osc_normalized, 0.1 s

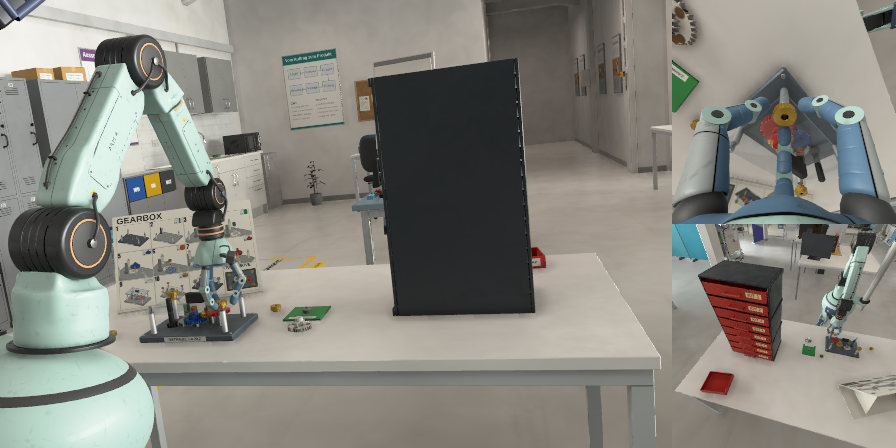R 374 130 93, -1 0 -100, -70 72 0, 38, tips 0 -27 147, 23 14 146, -23 14 147. Base. Camera -524 -1008 472, 75 64 -16, 63 -77 -12

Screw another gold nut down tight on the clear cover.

[0.000, 0.000, 0.000, -0.005, 0.001, 0.359, 0.47, 0.000, 0.000, 0.000, 0.000, 0.000, 0.000, 0.000, 0.000, 0.000, 0.000, 0.000, 0.000]
